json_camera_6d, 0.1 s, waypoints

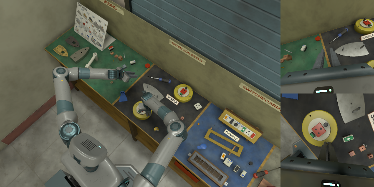R 61 157 1736, 5 48 88, 99 -13 1, 7. L -43 -148 1823, 60 -6 80, 61 68 -41, 24. Camera 1657, -6 -48 -88
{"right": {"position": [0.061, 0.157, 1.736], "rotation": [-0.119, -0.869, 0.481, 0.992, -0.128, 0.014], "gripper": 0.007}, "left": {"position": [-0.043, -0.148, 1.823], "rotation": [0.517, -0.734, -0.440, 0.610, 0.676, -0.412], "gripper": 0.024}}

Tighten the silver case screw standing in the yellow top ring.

{"right": {"position": [0.055, 0.155, 1.738], "rotation": [0.679, -0.662, 0.318, 0.733, 0.580, -0.356], "gripper": 0.000}, "left": {"position": [-0.043, -0.148, 1.822], "rotation": [0.522, -0.734, -0.435, 0.611, 0.678, -0.410], "gripper": 0.024}}
